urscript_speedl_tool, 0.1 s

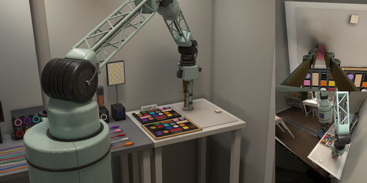R 257 760 1988, 0 100 0, 26 0 -96, 27. Base. Camera 795, -1 32 95, 100 4 0

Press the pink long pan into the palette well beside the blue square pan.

speedl(in_tool([0.000, 0.000, 0.000, 0.00, 0.00, 0.00]), a=5)
rq_move(229)
set_base([0.000, 0.000, 0.00])
